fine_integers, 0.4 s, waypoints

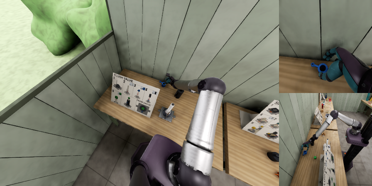R 678 347 76, 1 54 -84, 100 -2 0, 52, tips 15 14 124, 24 80 125, 6 80 125, -10 41 66, -22 39 60. Base. Camera 0 196 836, 44 32 -84, 59 -81 0
67798,34670,7556,-19189,-18756,-5682,5170,1462,1355,12439,2392,8031,12546,640,8018,12512,-992,4068,6583,-2162,3869,5996,0,0,0

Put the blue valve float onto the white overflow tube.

67745,35171,3288,-19192,-18759,-5678,5138,1475,1380,12436,2391,8049,12548,638,8024,12508,-994,4072,6583,-2140,3866,6004,-16,-20,-1
